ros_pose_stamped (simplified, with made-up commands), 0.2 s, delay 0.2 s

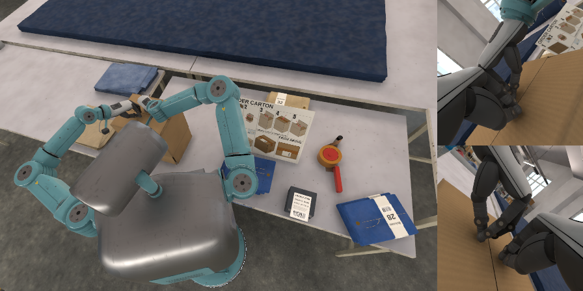R 572 86 1076, 40 15 -91, 78 47 42, 0, tips 11 46 122, 21 47 124, 4 53 127. L 549 136 1076, 18 -30 -94, -46 82 -35, 0, tips 13 -47 121, 21 -48 124, 6 -50 125. Base. Camera -160 -194 1850, 50 -1 -87, -20 -97 -11
right_pose: {position: {x: 0.5717, y: 0.0859, z: 1.0762}, orientation: {x: 0.486, y: 0.847, z: 0.166, w: 0.139}}
right_gripper: {position: 0.0000}
right_thumb: {thumb_x: 0.0110, thumb_y: 0.0464, thumb_z: 0.1221}
right_index: {index_x: 0.0208, index_y: 0.0472, index_z: 0.1245}
right_middle: {middle_x: 0.0037, middle_y: 0.0527, middle_z: 0.1266}
left_pose: {position: {x: 0.5491, y: 0.1360, z: 1.0757}, orientation: {x: -0.250, y: 0.952, z: -0.170, w: 0.047}}
left_gripper: {position: 0.0000}
left_thumb: {thumb_x: 0.0130, thumb_y: -0.0469, thumb_z: 0.1212}
left_index: {index_x: 0.0210, index_y: -0.0479, index_z: 0.1243}
left_middle: {middle_x: 0.0057, middle_y: -0.0501, middle_z: 0.1248}
base: {forward: 0.0000, left: 0.0000, turn_left: 0.000}

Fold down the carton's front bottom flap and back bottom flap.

right_pose: {position: {x: 0.5754, y: 0.0838, z: 1.0829}, orientation: {x: 0.488, y: 0.848, z: 0.164, w: 0.130}}
right_gripper: {position: 0.0002}
right_thumb: {thumb_x: 0.0151, thumb_y: 0.0538, thumb_z: 0.1187}
right_index: {index_x: 0.0216, index_y: 0.0423, index_z: 0.1220}
right_middle: {middle_x: 0.0034, middle_y: 0.0469, middle_z: 0.1237}
left_pose: {position: {x: 0.5460, y: 0.1380, z: 1.0827}, orientation: {x: -0.250, y: 0.951, z: -0.175, w: 0.047}}
left_thumb: {thumb_x: 0.0157, thumb_y: -0.0573, thumb_z: 0.1162}
left_index: {index_x: 0.0211, index_y: -0.0399, index_z: 0.1213}
left_middle: {middle_x: 0.0037, middle_y: -0.0453, middle_z: 0.1229}
